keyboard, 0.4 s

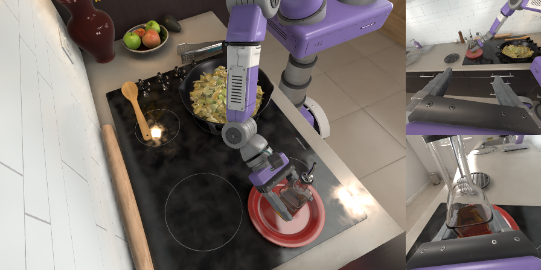R 184 598 179, 57 42 -70, -78 -1 -63, 61. L 649 348 531, -75 38 -53, -43 33 84, 94. Camera 670, -5 84 55, 100 7 0

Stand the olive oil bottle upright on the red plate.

R> f3 w1 x10
